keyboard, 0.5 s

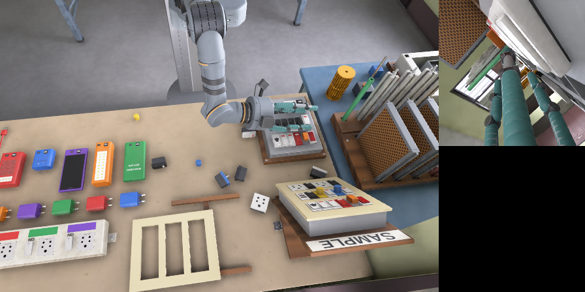R 282 695 507, 97 22 12, -22 97 -2, 59. Base. Camera 773, 0 87 49, 100 -1 0

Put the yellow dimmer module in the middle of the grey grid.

> a58 r7 w9 k11 q7 j24 x12
